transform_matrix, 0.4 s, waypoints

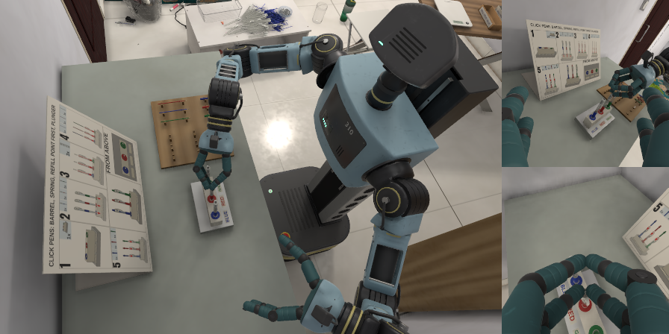R 491 69 191, 30 73 -61, 93 -38 0, 0, tips 18 -6 131, 19 7 130, -19 8 131, -19 -9 131. L 434 321 306, 61 -73 -30, -66 -68 32, 112, tips 19 66 131, 19 -66 131, -19 -66 131, -19 66 131. Base. Camera 556 362 875, -23 -41 -88, -96 27 12
right matrix: 0.233 0.925 0.299 0.491 0.565 -0.379 0.733 0.069 0.791 -0.002 -0.611 0.191; gripper: 0.000; thumb: 0.018 -0.006 0.131; index: 0.019 0.007 0.130; middle: -0.019 0.008 0.131; ring: -0.019 -0.009 0.131
left matrix: 0.437 -0.660 0.612 0.434 -0.002 -0.681 -0.733 0.321 0.899 0.319 -0.299 0.306; gripper: 0.112; thumb: 0.019 0.066 0.131; index: 0.019 -0.066 0.131; middle: -0.019 -0.066 0.131; ring: -0.019 0.066 0.131
base: 0.000 0.000 0.000

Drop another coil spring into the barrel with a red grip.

right matrix: 0.233 0.925 0.300 0.489 0.566 -0.379 0.732 0.066 0.791 -0.001 -0.612 0.197; gripper: 0.010; thumb: 0.018 -0.015 0.131; index: 0.019 0.015 0.130; middle: -0.019 0.015 0.131; ring: -0.019 -0.015 0.131
left matrix: 0.436 -0.660 0.612 0.434 -0.003 -0.681 -0.732 0.321 0.900 0.318 -0.299 0.306
